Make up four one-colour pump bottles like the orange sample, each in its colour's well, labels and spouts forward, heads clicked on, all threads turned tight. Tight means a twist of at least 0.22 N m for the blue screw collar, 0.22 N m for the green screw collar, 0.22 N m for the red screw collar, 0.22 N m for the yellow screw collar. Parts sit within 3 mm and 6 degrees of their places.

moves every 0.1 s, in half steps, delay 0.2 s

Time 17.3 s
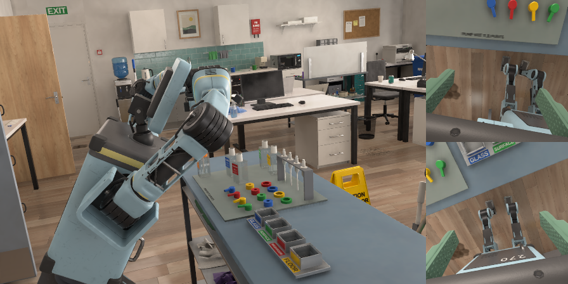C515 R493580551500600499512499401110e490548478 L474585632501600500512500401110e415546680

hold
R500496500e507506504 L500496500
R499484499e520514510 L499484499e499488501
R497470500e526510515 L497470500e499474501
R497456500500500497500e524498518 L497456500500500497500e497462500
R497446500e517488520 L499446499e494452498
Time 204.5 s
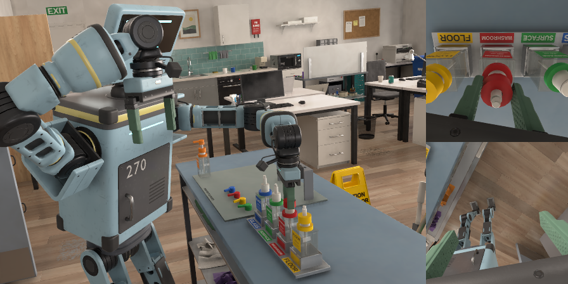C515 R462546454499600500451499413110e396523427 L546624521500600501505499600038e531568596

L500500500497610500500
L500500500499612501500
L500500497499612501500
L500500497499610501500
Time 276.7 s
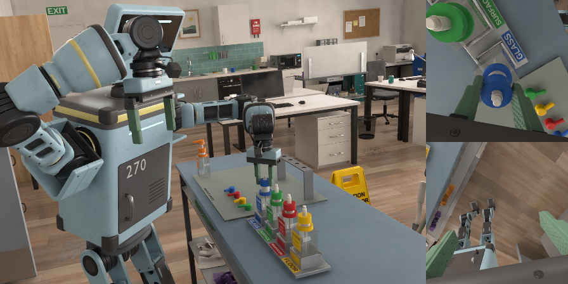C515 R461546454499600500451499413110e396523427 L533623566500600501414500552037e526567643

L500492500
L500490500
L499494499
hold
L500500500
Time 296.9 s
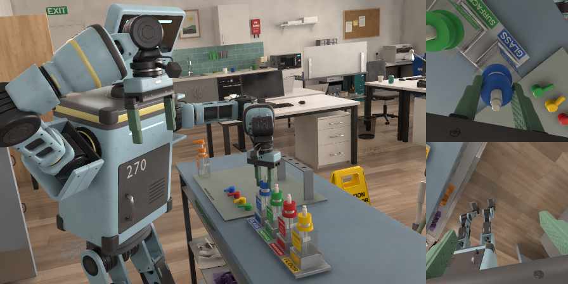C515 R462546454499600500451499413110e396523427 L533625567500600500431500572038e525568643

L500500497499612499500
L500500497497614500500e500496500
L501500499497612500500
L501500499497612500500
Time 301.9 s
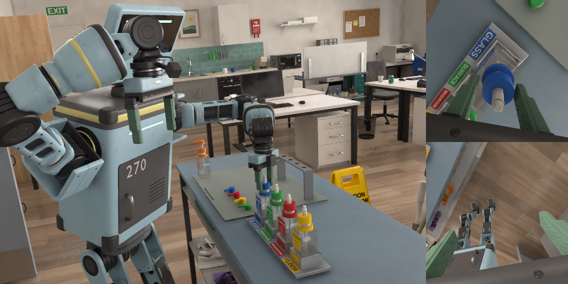C515 R462546454499600500451499413110e396523427 L533626567500600499567500575047e525567643

L500498500501478499500
hold
L500500500
hold
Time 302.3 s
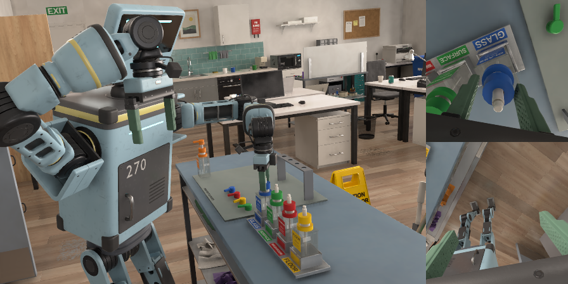C515 R462546454499600500451499413110e396523427 L533626567500600500534500594047e525568643

hold
L500500500499518501483
L499500501499538501500
L499500501500566500500
L499500501500590500500e500494500
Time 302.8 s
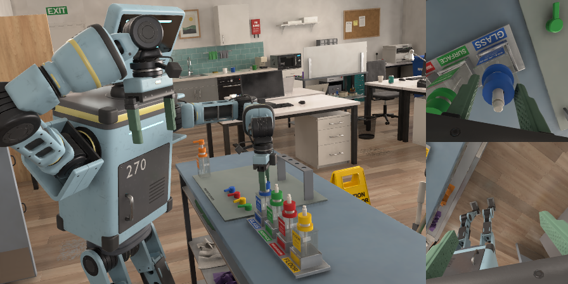C515 R462546454499600500451499413110e396523427 L533626567500600500539500592042e525568643

L500502500500602500500
L500502500500602500493
L500502500499602501504
L500502500499604501500
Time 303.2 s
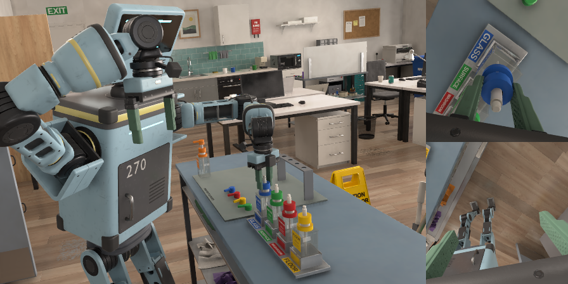C515 R462546454499600500451499413110e396523427 L533626567500600500585500553036e525567644

L499500499499602501500e500494500
L499500499497602500500
L499500499497602500500
L500502500499602501500
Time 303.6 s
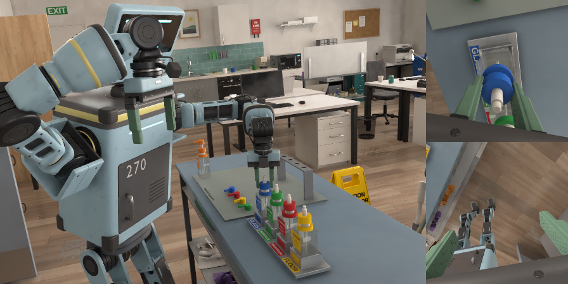C515 R462546454499600500451499413110e396523427 L533626567500600500598500479036e525567643

L500502500499602501500e501496499
L499500499499596501500
L499500499500568500500
L500500500500536500500
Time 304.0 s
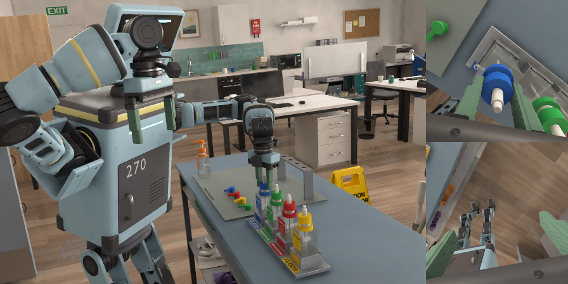C515 R462546454499600500451499413110e396523427 L533626567500600500556500417036e525567644

L500500500499518501500
L500500500497516500500
L499500499499516499500
L500500497500516500500
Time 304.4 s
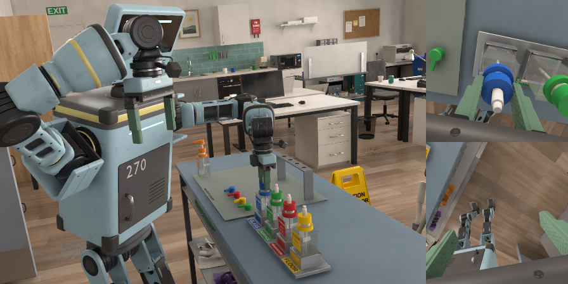C515 R462546454499600500451499413110e396523427 L533626567500600500524500403036e525567644

L501500499500516500500
L501500499497516500500
L499500499497516500500
L499500499497516500500
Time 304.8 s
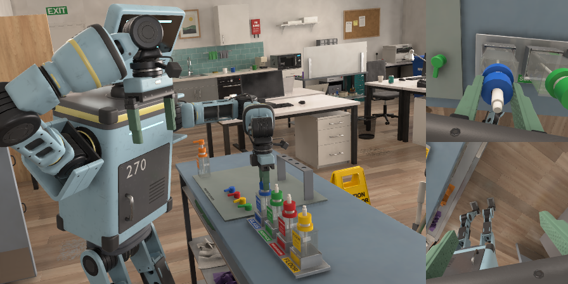C515 R462546454499600500451499413110e396523427 L533626567500600501512501401036e525567643

L500500497499514501500
L500500497500510500500
L499500499500508500500
L500500500500500500500
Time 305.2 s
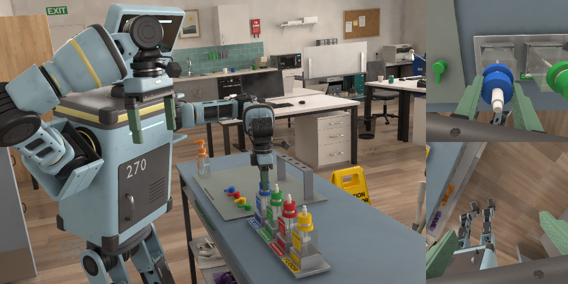C515 R462546454499600500451499413110e396523427 L533626567500600500502500400037e525567644

hold
hold
hold
hold
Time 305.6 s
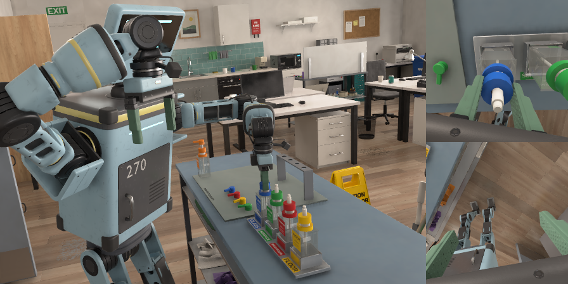C515 R462546454499600500451499413110e396523427 L533626567500600500501500400036e525567643

L500500500500500500512
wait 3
L500498500
L500488500
L500472500
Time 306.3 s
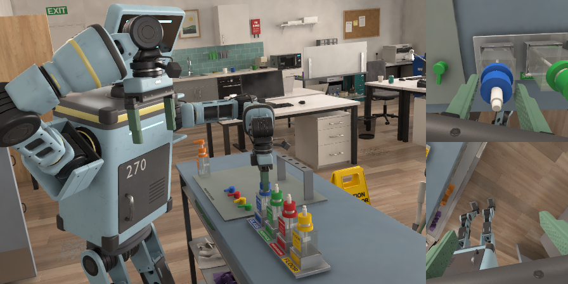C515 R462546454499600500451499413110e396523427 L533626567500600500501500400048e525567643

L501446501
L500424506500498500500
L499440537500492500500
L500478575501486501500
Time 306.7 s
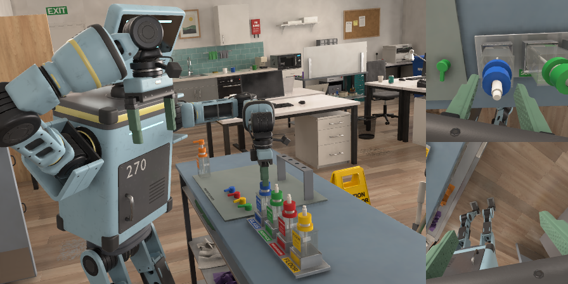C515 R462546454499600500451499413110e396523427 L533620567500600500501500400048e525565644

L500518594501482501500
L496544598500482500500
L486556594500482500500
L474558589500482500500
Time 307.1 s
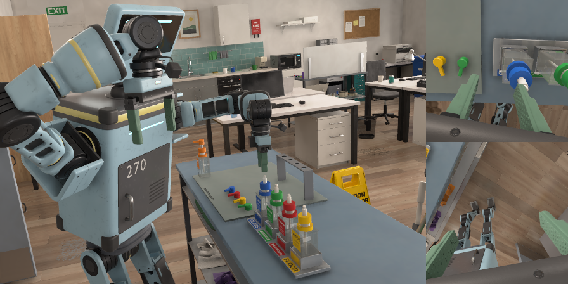C515 R462546454499600500451499413110e396523427 L533614581500600500510500401048e518563656

L460556582500482500500
L448556577500480500500
L443564570500480500500
L444570563500482500500
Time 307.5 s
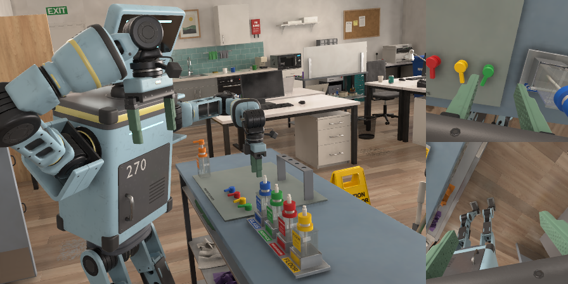C515 R462546454499600500451499413110e396523427 L528626600500600500524500403048e503566673

L456578547500484500500
L471580530500484500500
L485564516500488500500
L495542506500494500500
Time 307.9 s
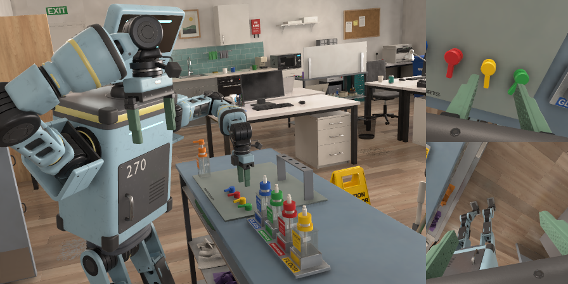C515 R461546454499600500451499413110e396523427 L517642614500600500537500407048e489565682

L499520501
hold
hold
hold
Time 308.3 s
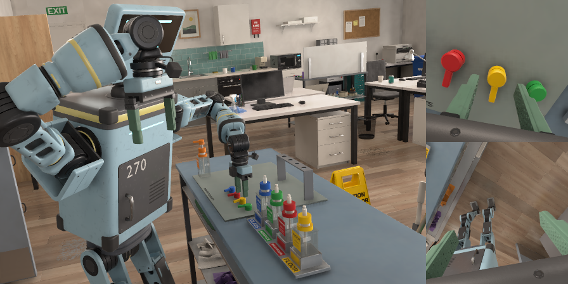C515 R462546454499600500451499413110e396523427 L515652616500600500542500409048e490566682

hold
L501516499500496500494
L503534500500494500500
L503542500
L500536500500498500500
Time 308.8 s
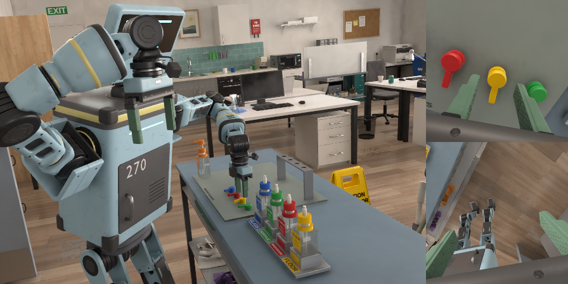C515 R461546454499600500451499413110e396523427 L515653616500600500543500410042e490566682

L499522499
hold
L500500500
hold
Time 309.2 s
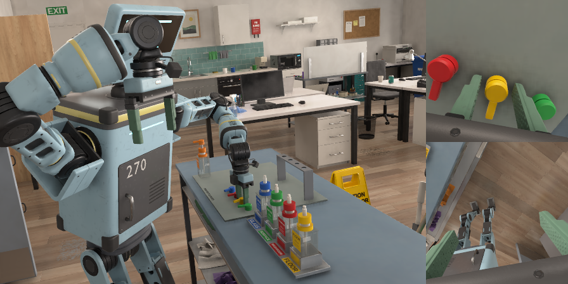C515 R462546454499600500451499413110e396523427 L515661616500600500545500411042e493568680

hold
L500500500500500500460
L500500500500500500460
L500500500500500500466
hold
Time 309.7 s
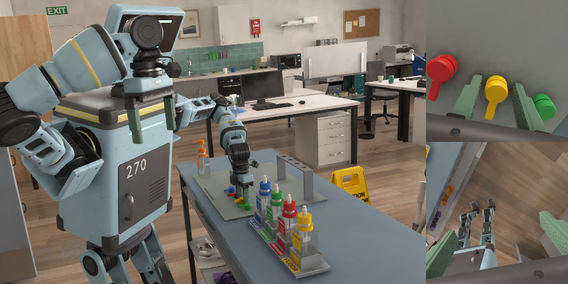C515 R462546454499600500451499413110e396523427 L515661616500600500545500411034e493568680

L500492500
L500480500
L509462492
L523442480500502500500
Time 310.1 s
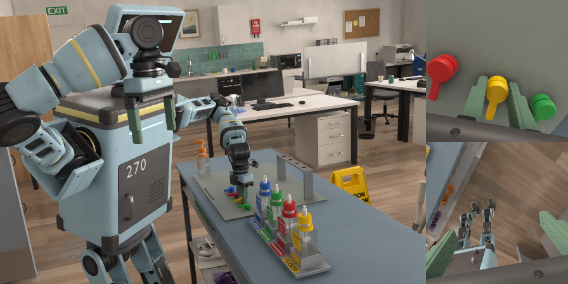C515 R462546454499600500451499413110e396523427 L515660616500600500545500411027e493568680

L540434466501504501500
L558438450501504501500
L570446439500506500500
L575454436e566500446
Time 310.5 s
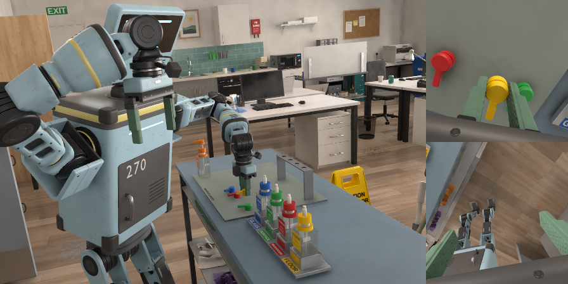C515 R461546454499600500451499413110e396523427 L520649612500600500544500410027e494567679

L577462434500504500500
L578466433500504500500
L576472431500504500500
L578470427500506497500
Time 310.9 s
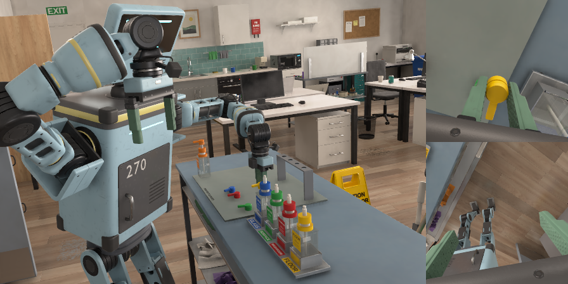C515 R462546454499600500451499413110e396523427 L536638598500600500541500409027e508568668

L570470423e555490420
L563470417500504500500
L552468410500504500500
L542468407499504499500
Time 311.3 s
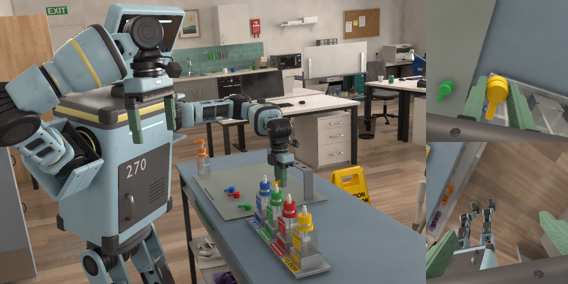C515 R462546454499600500451499413110e396523427 L552631582500600500538500407027e521567652

L529468403500504497500
L518470398501506499500
L506470396
L496470398499504499500
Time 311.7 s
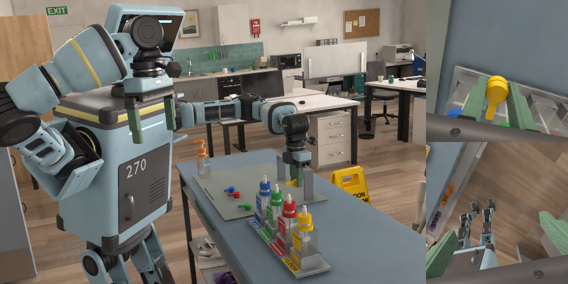C515 R462546454499600500451499413110e396523427 L561624562499600500535500406027e529565632

L489470397499504499500
L485472396500504500500e501480402
L485474396500504500500
L483474395499506499500
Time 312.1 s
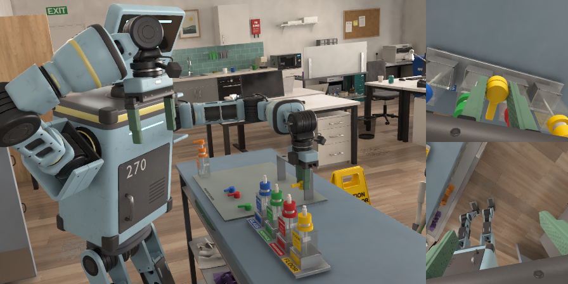C515 R462546454499600500451499413110e396523427 L561618539500600500532500405027e532563611

L485480399
L487486406499504499500
L490496427
L493506454
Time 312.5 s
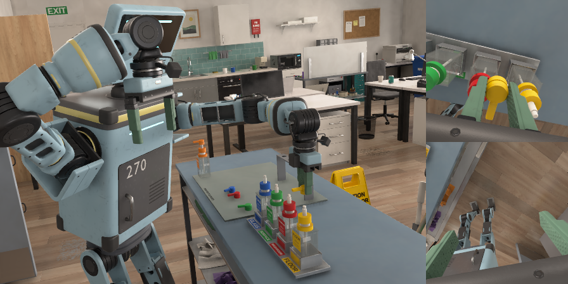C515 R462546454499600500451499413110e396523427 L557612516499600500528500404027e530560588

L497512479
L500506494500502500500
hold
hold
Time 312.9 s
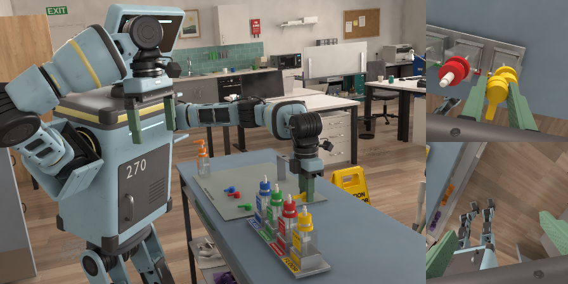C515 R462546454499600500451499413110e396523427 L556613505500600500527500404027e526561576

hold
hold
L493500486500496500500
L487500472500494500500
L485502468
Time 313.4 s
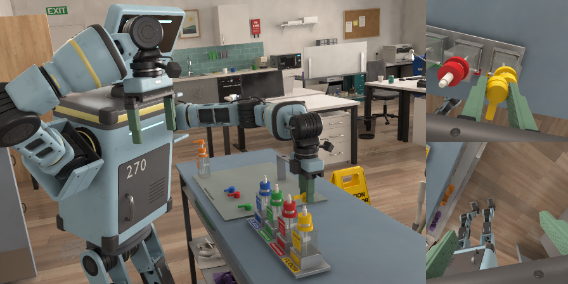C515 R462546454499600500451499413110e396523427 L556613505500600500526500404027e526561576

L490502475
L495504488
L500504497
L500508500
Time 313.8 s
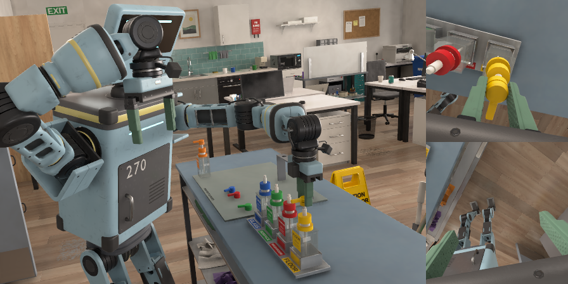C515 R461546454499600500451499413110e396523427 L553613499499600500529500404027e523561570

L500510500
hold
L500504500
hold
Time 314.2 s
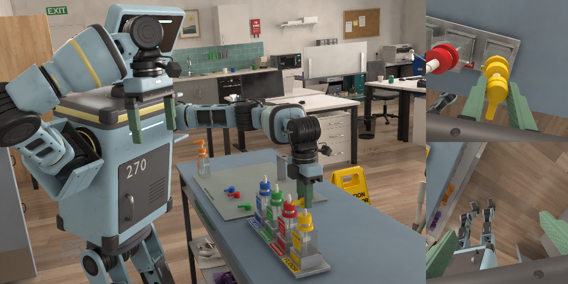C515 R462546454499600500451499413110e396523427 L553615499500600500529500404027e523561570

hold
hold
L500506500
L500512500
L500514500
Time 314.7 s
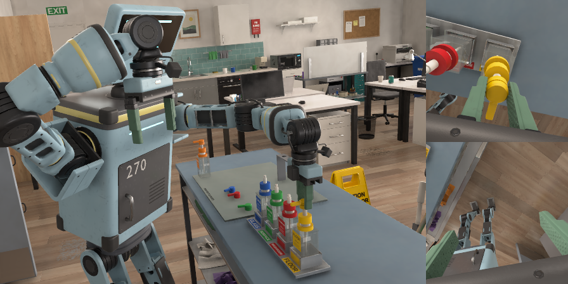C515 R462546454499600500451499413110e396523427 L553615499500600500529500404027e523562570

L500518500
L500520500
L500518500
L500510500
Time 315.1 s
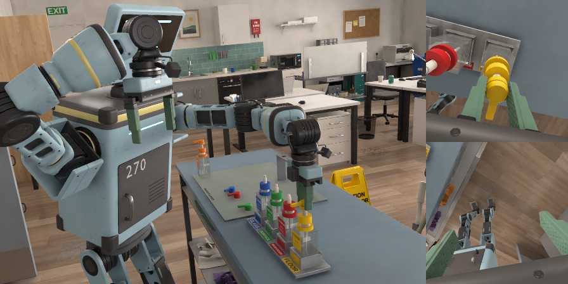C515 R461546454499600500451499413110e396523427 L553616499500600499529500404027e523562570

L500502500
hold
hold
hold
